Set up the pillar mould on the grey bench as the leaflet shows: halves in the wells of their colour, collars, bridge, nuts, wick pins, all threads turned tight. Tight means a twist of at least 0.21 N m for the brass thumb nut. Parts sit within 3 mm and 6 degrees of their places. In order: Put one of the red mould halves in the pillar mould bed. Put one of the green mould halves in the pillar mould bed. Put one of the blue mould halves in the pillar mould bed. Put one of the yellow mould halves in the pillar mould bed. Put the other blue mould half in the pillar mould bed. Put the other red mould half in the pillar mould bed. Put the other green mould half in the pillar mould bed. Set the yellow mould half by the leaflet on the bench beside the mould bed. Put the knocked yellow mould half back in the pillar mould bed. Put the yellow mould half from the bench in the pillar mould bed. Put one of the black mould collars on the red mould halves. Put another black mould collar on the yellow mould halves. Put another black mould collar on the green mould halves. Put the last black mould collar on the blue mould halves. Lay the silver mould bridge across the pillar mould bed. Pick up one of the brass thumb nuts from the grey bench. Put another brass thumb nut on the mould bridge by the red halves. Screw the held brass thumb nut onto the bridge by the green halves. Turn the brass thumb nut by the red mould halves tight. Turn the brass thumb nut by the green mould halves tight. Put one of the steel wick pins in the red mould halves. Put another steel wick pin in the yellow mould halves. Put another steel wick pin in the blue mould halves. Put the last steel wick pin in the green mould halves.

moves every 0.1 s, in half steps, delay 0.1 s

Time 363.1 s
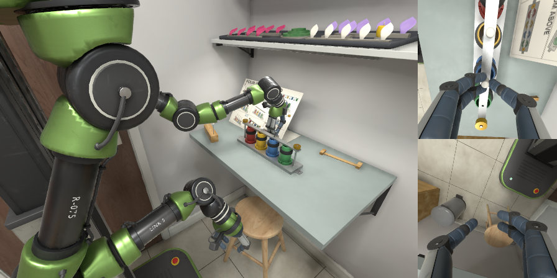C532 R506658341510599503413507548034t500474646i512525646m488525647e420599292 L569622454499600500584500554001t500510644i512490645m488493646e470581431

L497508501
L498512499
L498512499
L497512501
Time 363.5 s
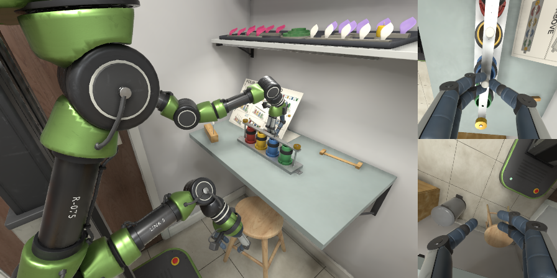C532 R506658341510599503413507548034t500474646i512525646m488525647e420599292 L569623455499600498584502554001t500510644i512490645m488493646e470581431

L497510501
hold
hold
hold
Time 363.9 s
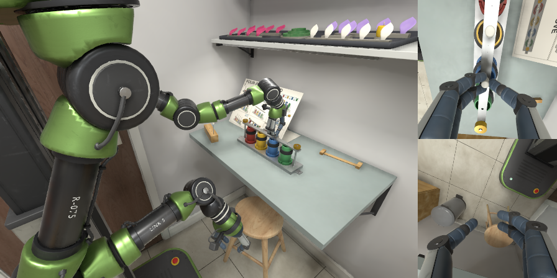C532 R506658341510599503413507548034t500474646i512525646m488525647e420599292 L569625455499600498584502554001t500510644i512490645m488493646e470582431

Li500506498
Lt500497499i500503499m500502499
Lt500501500i500499500m500499500
Lt500502500i500498500m500498500
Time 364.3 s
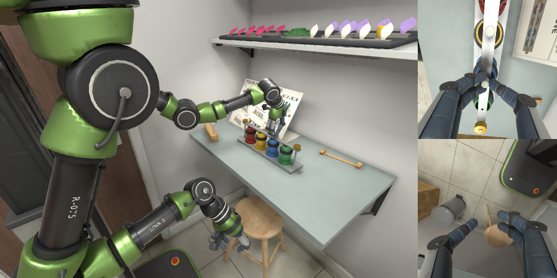C532 R506658341510599503413507548034t500474646i512525646m488525647e420599292 L569625455499600498584502554003t500510645i512490646m488492646e470582431

Lt500503500i500497500m500497500
Lt500504500i500496500m500496500
Lt500507500i500492500m500489500
Lt500507500i500491500m500488500
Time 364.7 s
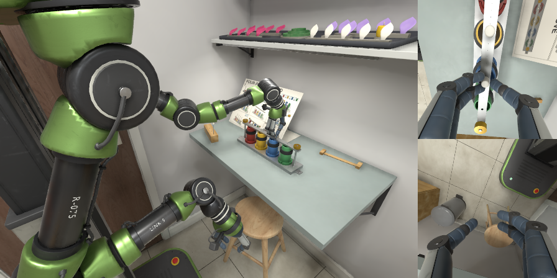C532 R506658341510599503413507548034t500474646i512525646m488525647e420599292 L569625455499600498584502554009t500514645i512486646m488489646e470582431

Li500494500m500492500
Lt500503501i500498501
Li500499501
L496484500t500499500
L495464502t500495498i500503499m500504499
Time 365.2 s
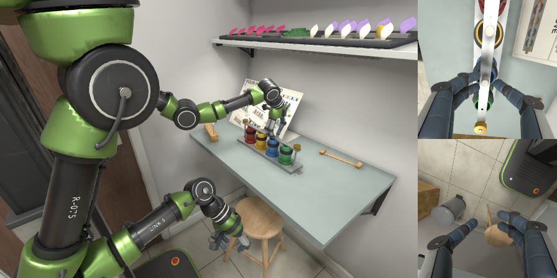C532 R506658341510599503413507548034t500474646i512525646m488525647e420599292 L569625455499600498584502554024t500520645i512479646m488480646e470582431

L478448511502492501500t500498499i500502499m500501500
L451446529502480501500t500496499i500504499m500503500
L419456548504464502500t500495499i500505499m500504499
L391472567504452500500t500494498i500505499m500505499
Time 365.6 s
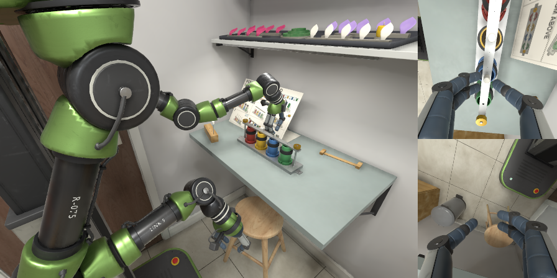C532 R506658341510599503413507548034t500474646i512525646m488525647e420599292 L565618457499600498581501559018t500517644i512482646m488482646e468584432

L374484577506446501500t500502501i500499500m500500501
L364494583506442501500t500506502i500498501m500498501
L363498584506440501500m500497501
L362500583507438499500
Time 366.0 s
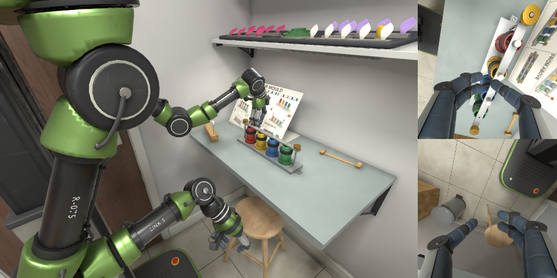C532 R506658341510599503413507548034t500474646i512525646m488525647e420599292 L546615469500600501561499579017t500517645i512483646m488483646e457594434

L362502583507440499500
L361502585507440499500
L361502585509440500500
L362502583510440498500
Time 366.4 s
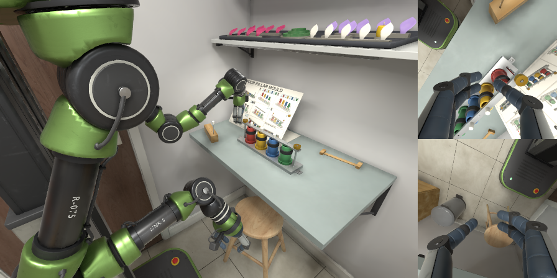C532 R506658341510599503413507548034t500474646i512525646m488525647e420599292 L524615483500600505532496595020t500519645i512482646m488482646e446601437

L369504578510442498500
L379504572510446498500
L396504561509456500500
L419502548507466499500
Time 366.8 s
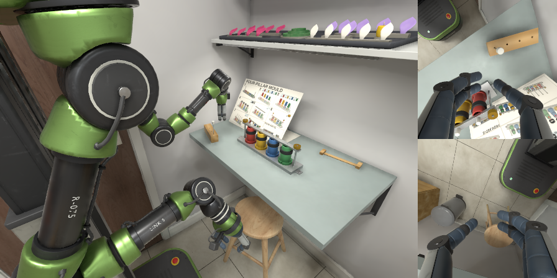C532 R506658341510599503413507548034t500474646i512525646m488525647e420599292 L504616495500600510501490600020t500519645i512482646m488482646e437605438

L445500532504476500500
hold
L486500506
hold
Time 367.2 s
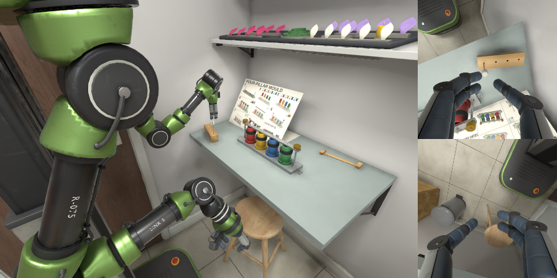C532 R506658341510599503413507548034t500474646i512525646m488525647e420599292 L496616500499599512488488599020t500519645i512482646m488482646e434606439

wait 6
L501498498
hold
hold
hold
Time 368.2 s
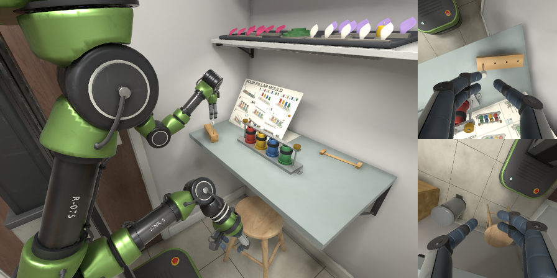C532 R506658341510599503413507548034t500474646i512525646m488525647e420599292 L496616500498599512488488599020t500519645i512482646m488482646e434606439

L499518497
L501536498498500499500
L501548498
L500546500
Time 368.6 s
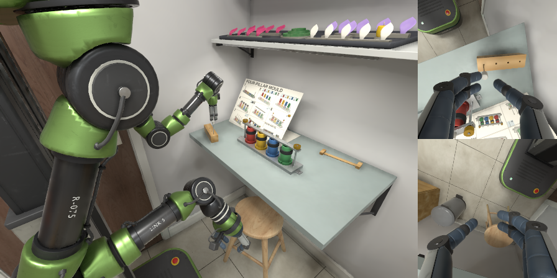C532 R506658341510599503413507548034t500474646i512525646m488525647e420599292 L496620500498599511488489599020t500519645i512482646m488482646e433607438

L498534499
hold
hold
Lt500496500i500503500m500504500
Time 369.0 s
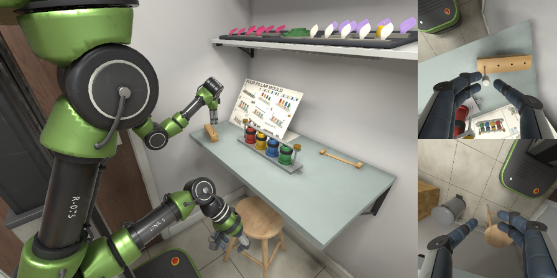C532 R506658341510599503413507548034t500474646i512525646m488525647e420599292 L496625500498599511488489599020t500519645i512482646m488482646e432607437

Lt500495500i500504500m500505500
Li500504500
Lt500495500i500504500m500505500
Lt500495500i500504500m500505500
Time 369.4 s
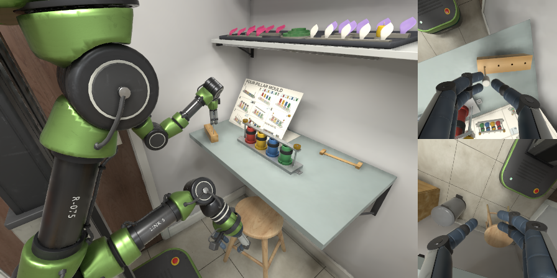C532 R506658341510599503413507548034t500474646i512525646m488525647e420599292 L496625500499599511488489599012t500515645i512486646m488486647e431607437

Lt500495500i500504500m500505500
Lt500495500i500505500m500505500
Lt500501500i500499500m500505500
Lt500499500i500501500m500503500
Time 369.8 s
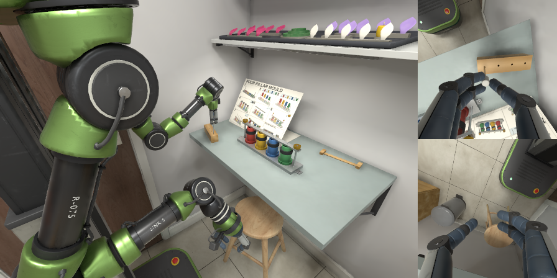C532 R506658341510599503413507548034t500474646i512525646m488525647e420599292 L496625500499599511488489599005t500511646i512488647m488492647e431607437

Lt500495498i500504498m500502499
Lt500491496i500507497m500502498
Lt500492497i500506498
L498494499i500507498m500503498
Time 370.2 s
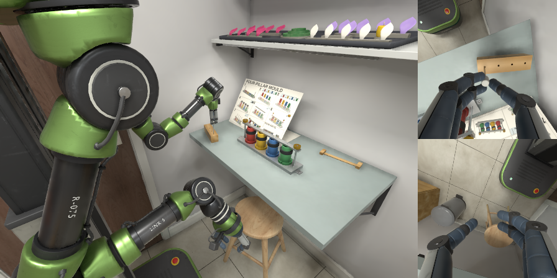C532 R506658341510599503413507548034t500474646i512525646m488525647e420599292 L496625500499599511488489599003t500510645i512488647m488493646e431607437

L498472499
L500448500
L500434500
L498434499
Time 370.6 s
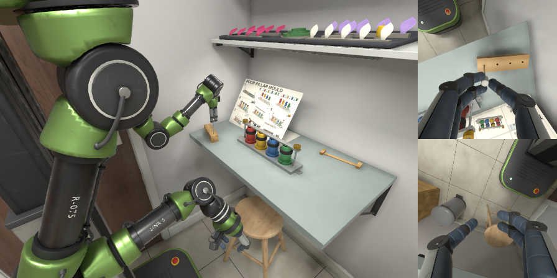C532 R506658341510599503413507548034t500474646i512525646m488525647e420599292 L496620500499599511488489599002t500509645i512488647m488493646e433607438

L498450499i500508497
hold
Lt500493497
hold
